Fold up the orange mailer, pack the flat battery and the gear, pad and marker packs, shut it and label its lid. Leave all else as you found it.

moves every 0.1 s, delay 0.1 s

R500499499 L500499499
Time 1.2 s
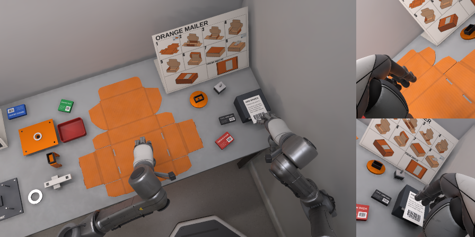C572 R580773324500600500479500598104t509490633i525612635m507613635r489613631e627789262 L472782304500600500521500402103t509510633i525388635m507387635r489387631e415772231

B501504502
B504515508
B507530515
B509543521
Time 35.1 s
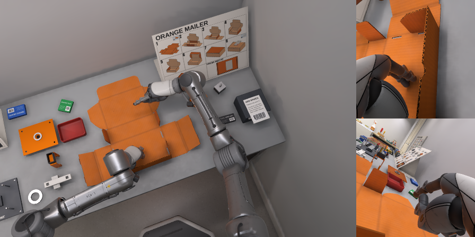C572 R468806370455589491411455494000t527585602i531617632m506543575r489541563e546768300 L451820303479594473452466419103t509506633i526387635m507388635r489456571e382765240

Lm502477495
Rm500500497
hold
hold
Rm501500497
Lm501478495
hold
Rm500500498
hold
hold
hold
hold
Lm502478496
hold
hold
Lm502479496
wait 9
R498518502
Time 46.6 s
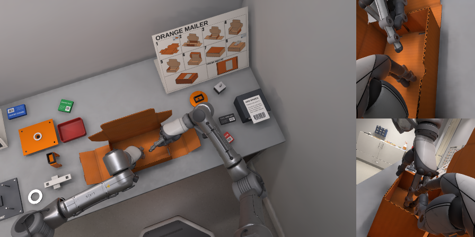C572 R484820326466588466412458479000t527585602i531619631m506544569r490541563e565787277 L452820303480594473450466420103t509506633i526387635m507387635r489456571e381765240

Lm499483498
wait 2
Rr499500501
Lm498483497
Rr499500502
hold
Lm498482497
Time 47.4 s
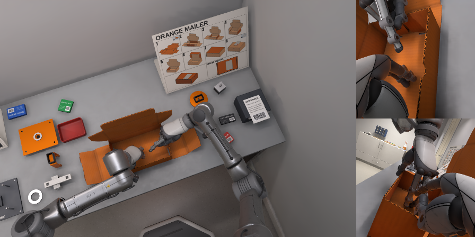C572 R484820326466588466412458479000t527585602i531619631m506544569r489541563e565787277 L452820303480594473450466420103t509506633i526387635m507387635r489456571e381765240

hold
Rr501500501
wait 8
Rr499499500
hold
Lm499482496
hold
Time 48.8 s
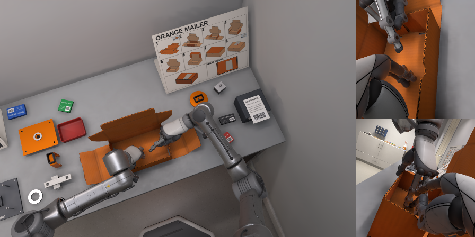C572 R484820326466588466412458479000t527585602i531619631m506544569r489540563e565787277 L452820303480594473450466420103t509506633i526387635m507387635r489456571e381765240

Rr500500501
R499504500499501504500
R498505500499502508500
R498505500500502509500r501500501
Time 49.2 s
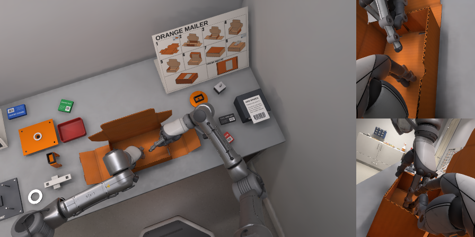C572 R484820326461586467414453480000t527585602i531619631m506544569r489541563e565788275 L452820303479594473450466420103t509506633i526387635m507387635r489456571e381765240

R498506500500502509500
R498506500499502509500
R498507500499502508500 L499508499495499502500m498482497
R498507500499501506500 L501502502490496505500
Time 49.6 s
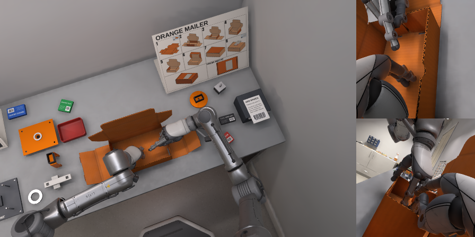C572 R483820326450581469419444481000t527586601i531619631m506544569r490541563e565790273 L452820303479594473450466420103t509506633i526387635m507387635r489456571e381765240

Rm500499500 L504495504486493508500
Rt499498503 L506484506484492510500t500502500m498484498
Rr499499502 L505472506485493509500t500501501i500503501m498489499
L503460505490498506500t500502501i500502501m500502501
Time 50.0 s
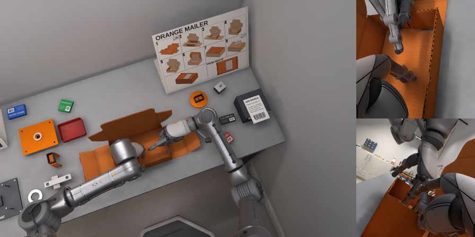C572 R483820326447580470421441481000t528587600i531619631m506544569r490541562e564791271 L453815304474586456462449423103t509507633i526387635m505372633r489456571e387761249

Rt499497504 L499454504495505502500t500497501i500504501m501514502
L495462504500511498500i500504500m502518501
L493473505503515495500t500497500i500503500m501514501
Rt499496504 L493482506504516494500t500499500i500498499
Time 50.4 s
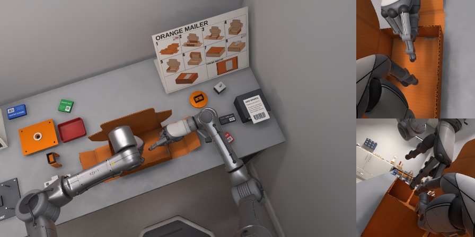C572 R483820326447580470421441481000t527586601i531619631m506544569r489541563e565791271 L452799306469584455455445429097t509506634i526396637m507388635r489456571e389752256

L492487506505516494500t500498500i500497498m500505500
Rt499496504r500499502 L492490506505516493500t501495500i500500498m500505500
L491491505505516493500t501494499i500495498m500506500
L489492504506516492500t499508498i500491497m500505500e483494491
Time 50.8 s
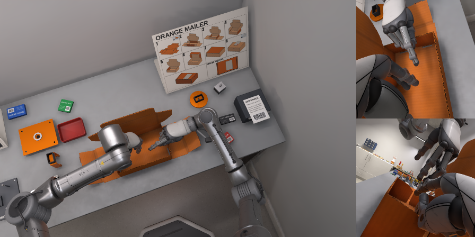C572 R483820326447580470421441481000t527586601i531619631m506544569r489540563e564791271 L449794309468589469435455439088t510501635i525398637m507395635r489456571e383749254

Rt499496505 L486494503506515492500m500506500
L482497500506514490500m500505500
Rt499495505 L478500497507512488500i500499500m500505500
L471506493507508486500m500505500
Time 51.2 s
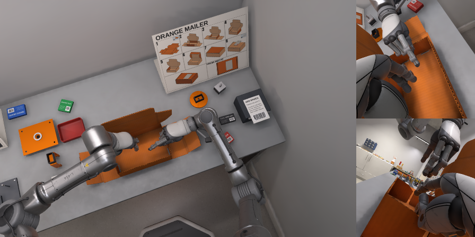C572 R483820326447580470421441481000t527586602i531619631m506544569r489540563e565791271 L442792310477596486416473453098t509510633i525388635m507403635r489456571e372748245

L466510489507505484500m500505500
Rr501500501 L464513488507504483500t500492502i500505501m500501500
L464513487507504483500t501481503i500511502m500505499r500500497
Rt499495505 L464513487507504484500t501495500i500504500m500502500r500501500
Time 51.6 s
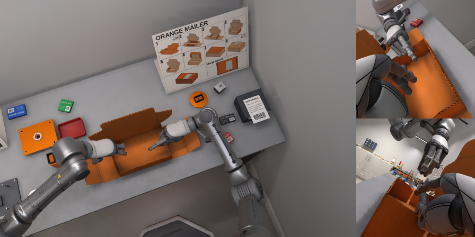C572 R482820326447580470421441481000t527586602i531619631m506544569r490541563e564791271 L428797306499600498409499458086t510503635i525393636m507407635r489456571e360753225

Rr500500501 L464514487507503484500t500498499i500503499m500503500r500500501
L464514488507503483500t500500498i500504499
Rr499500501 L464515488507504483500t501494500i500508500
Rt499494505 L464516488507504483500t502491500i500510500
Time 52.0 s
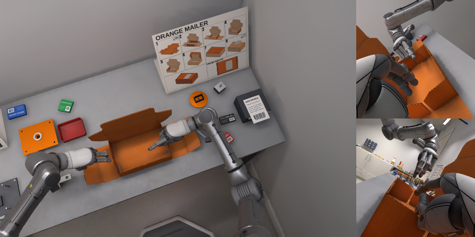C572 R482820326447580470421441481000t527586602i531619631m506544569r490541563e564791272 L416802302521598507410522463078t511499634i525399635m507410635r489457572e355756211

L467518488506504484500t501495500i500506500
L477520492504503489500t501496500i500505500
Rt499494506 L489520496502501495500t501496500i500505500
Rr500499500 L498513499t500490500i500505500m500505499r500500498
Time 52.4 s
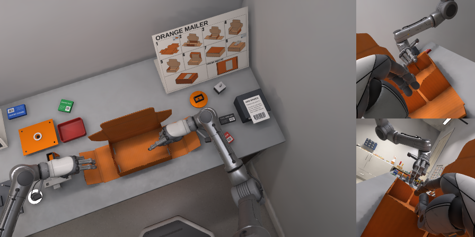C572 R482820326448580470421441481000t527585601i531619631m506544569r489541564e564791272 L405809298540591514415542470067t512492634i525407635m507410635r489456572e356762201

Lt500499500i500501500m500501500r500500499
Rt498494507 Lt500497500i500502500m500501500
L501500500500501500500t500502500i501500500m500497501r500500501
hold
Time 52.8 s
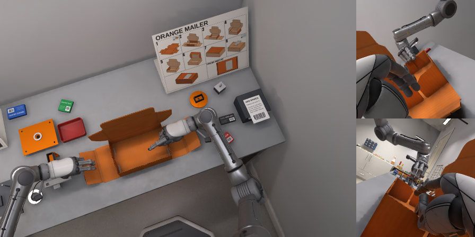C572 R482820326448580470421441481000t527585602i531619631m506544569r489541563e564791272 L404811297540591514415542469059t512487634i525411635m507412635r489456571e357763201

L501500500500500500500i500499500m500499500
L502501501
L505512502
Rr500499501 L509522504500499501500
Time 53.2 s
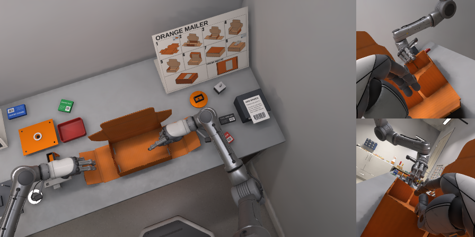C572 R482820326448580470421441481000t527585602i531619631m506544569r489541563e564791272 L405812298540591514415542470061t512487634i526410635m507410635r489456571e357764201

L518521506
L527511509
L531498511
L531488510
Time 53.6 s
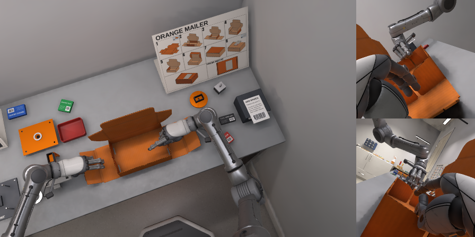C572 R482820326448580470421441481000t527585602i531619631m506544569r489540563e564791272 L413819301539591514415542469061t512488634i526410635m507410635r489456571e361768204

L526477509e499494511
L523470508
Rr500500501 L525469508
Rt499495506 L529473510500500499500t501494500
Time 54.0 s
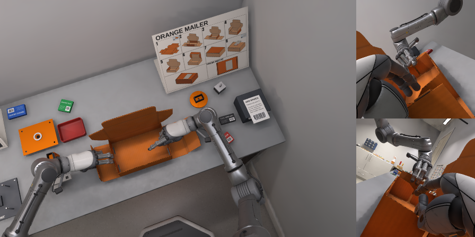C572 R482820326448580470421441481000t527585602i531619631m506544569r489540563e564791272 L423809304539591514414541469066t511493634i526410635m507410635r489456571e362767208

R501508498 L534479511
L537484513t501492500
Rt499496504r500500502 L538491513t501493500
L537498512t501494500
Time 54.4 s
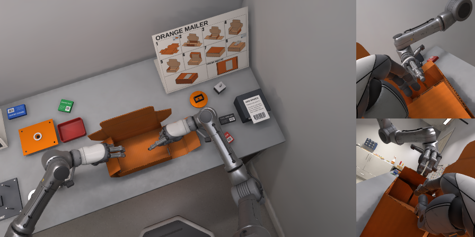C572 R482820326448580470421441481000t527584604i531619631m506544569r489541563e564791272 L437801309539591514414541469062t512489634i526410635m507410635r489456571e364766215

Rt499496503 L530503510
Rr500499501 L518503506t501496500i500502500m500502500
L493496497t500499500i500501500m500501500
Rt499496503 L469487489t500492500i500505500m500505500r500500499
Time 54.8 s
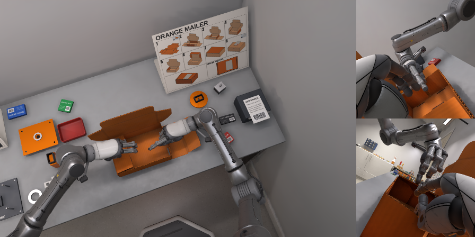C572 R482820326448580470421441481000t527585603i531619631m506544569r489541563e564791272 L447801313539591514414542469057t513484634i525411635m507411635r489456571e369768222

L456485484500500500500t501481497i499511499m500510498r500500497
Rt499496503 L453488483499500501500t503467492i499518498m500517496
L452491483499500502500t503469491i499518497m500517496r500500497e478482478
Rt499496504 L453494483499500502500t497516503i501494501m500495502r500500502e480482479
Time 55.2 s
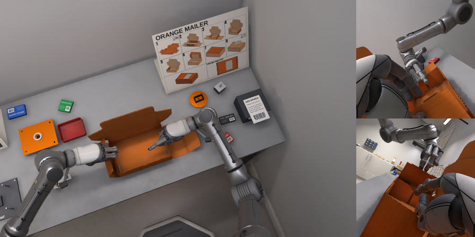C572 R482820326448580470421441481000t527585601i531619631m506544569r489541563e564791272 L429795307538591514414541469018t517460630i525425634m507425632r489456569e361763213

L453498483499500503500i501488502r500500503
Rt499496505 L453503484499500503500m500488503
Rr500499501 L453510484498501503500
L457518485498501503500
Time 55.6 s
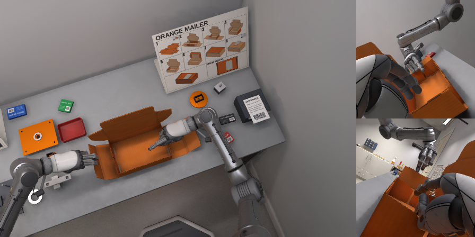C572 R482820326448580470421441481000t527585602i531619631m506544569r489541563e564791272 L407796298534593513413537468048t513482634i526417635m507417635r489456571e352756202

L465529487
L475534491499500502500
L487524495
L496509498
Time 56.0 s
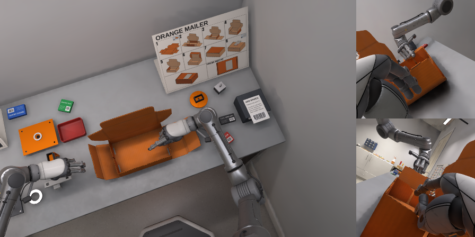C572 R482820326448580470421441481000t527585602i531619631m506544569r489541563e564791272 L396808294533594512412535468049t513482634i526417635m507416635r489456571e353758198

Rt499497505
hold
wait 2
Rt499496503 L501499501
L502499502
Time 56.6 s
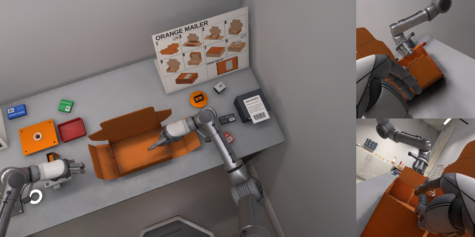C572 R482820326448580470421441481000t527585603i531619631m506544569r489540563e564791272 L395809294532594511412534468049t513482634i526417635m507416635r489456571e353758198

hold
Rt499496503
hold
hold
L507509502501500498500
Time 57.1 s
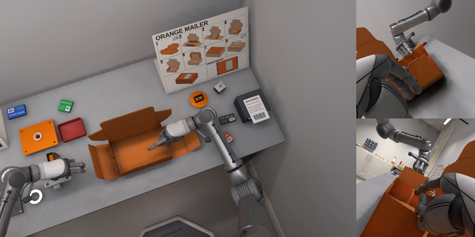C572 R482820326448580470421441481000t527585602i531619631m506544569r489540563e564791272 L395808295532594511412534468049t513482634i526417635m507416635r489456571e353758198

L514516505502501495500
L523512508503501493500
L530502511503500492500e511513510
L534494511503500492500
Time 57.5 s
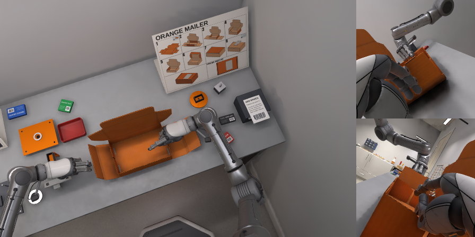C572 R482820326448580470421441481000t527585602i531619631m506544569r489540563e564791272 L402813297539591514414542470049t513482634i526417635m507416635r489456571e357763200

L534489511503500493500
L534488511502500494500
L535490512501500495500
L535493512501500497500
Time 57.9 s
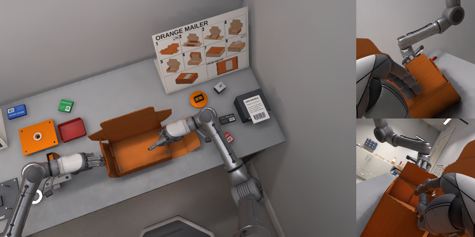C572 R482820326448580470421441481000t527585602i531619631m506544569r489540563e564791272 L419808303549586517419551472049t513482634i526417635m507417635r489456571e362768205

L536495512i500499500m500499500
Rt499496505 L538498512499500504500t500501500i500497500
L536501511498500509500t501496500i500501500m500502500e505495523
L525505508497500512500t501492500i500506500m500505500e501490521
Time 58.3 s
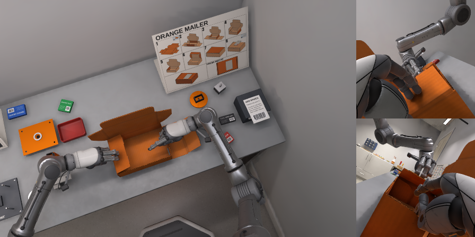C572 R482820326448580470421441481000t527585602i531619631m506544569r489540563e564791272 L432807308546587516418549471050t513483634i525416635m507417635r489456571e365770210

L512508504496499513500t501494500i500505500
L506508502496499513500t501495500i500505500m500504501
L505509501496500512500t500500499i500505500m500504501
Rt499496504 L504510500498500511500m500504500
